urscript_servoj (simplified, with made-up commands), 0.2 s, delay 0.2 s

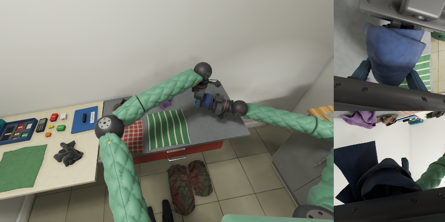R joints 67 66 -70 123 -108 2 -174, 755 -176 946, 59 81 4, -81 59 -6, 8. L joints 99 10 -86 86 -82 96 -49, 762 -173 928, 0 0 -100, -81 59 0, 66. Torso joints 450. Base. Camera 145 148 1645, 64 -13 -75, -28 -96 -7
right: servoj([1.1685, 1.1596, -1.2145, 2.1417, -1.8906, 0.0281, -3.0298])
right: rq_move(237)
left: servoj([1.7321, 0.1828, -1.5069, 1.5093, -1.4289, 1.6704, -0.8632])
left: rq_move(101)
set_torso([0.450])
set_base([0.000, 0.000, 0.0000])

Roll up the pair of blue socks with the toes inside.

right: servoj([1.1687, 1.1597, -1.2146, 2.1416, -1.8914, 0.0283, -3.0307])
right: rq_move(240)
left: servoj([1.7315, 0.1841, -1.5061, 1.5117, -1.4314, 1.6667, -0.8625])
left: rq_move(111)
set_base([0.000, 0.000, 0.0001])
